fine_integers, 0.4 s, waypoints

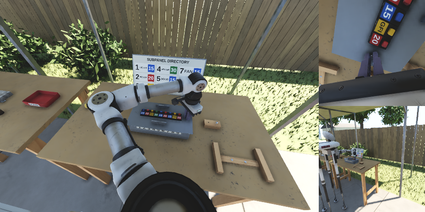R 667 -63 91, 0 0 -100, 81 59 0, 8. Base. Head 10 46. Camera 250 14 585, 69 12 -72, 18 -98 0
66734,-6313,9073,-14216,-28015,16,778,0,0,0,1798,7992

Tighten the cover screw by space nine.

66707,-6322,9070,-14192,-28012,30,2278,-7,-9,0,1791,7991
